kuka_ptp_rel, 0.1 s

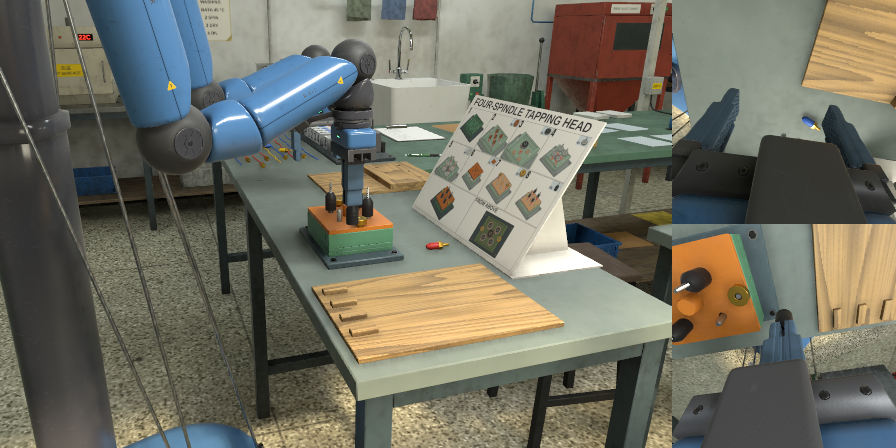R joints -31 5 107 -1 -112 20, 406 -25 136, 0 -1 -100, 17 -98 1, 3. L joints 35 5 103 0 -108 66, 392 434 114, 0 0 -100, 98 20 0, 94. Torso joints 770. Base. Camera 251 -948 415, 13 94 -33, 99 -14 0

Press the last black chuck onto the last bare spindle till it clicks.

R: PTP_REL {A1 -2.57, A2 1.57, A3 -1.26, A4 0.01, A5 -0.32, A6 2.57}
R: GRIP(0.0)
